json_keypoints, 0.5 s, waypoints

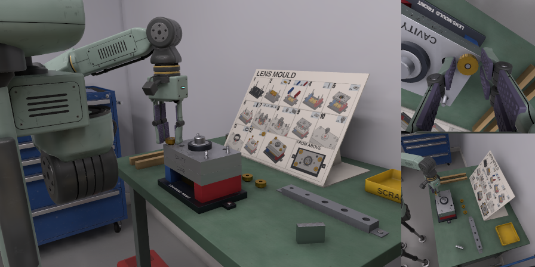R 477 99 983, -1 0 -100, -44 90 0, 34. Base. Camera 76 -605 1188, 56 79 -24, 81 -58 -4
{"arm": {"points": [477.9, 98.5, 1103.3, 489.1, 74.2, 983.2, 465.3, 122.8, 983.4]}, "base": [0.0, 0.0, 0.000]}

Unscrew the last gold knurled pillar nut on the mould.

{"arm": {"points": [478.3, 98.2, 1102.9, 482.5, 78.4, 982.9, 473.1, 118.2, 982.9]}, "base": [0.0, 0.2, 0.000]}
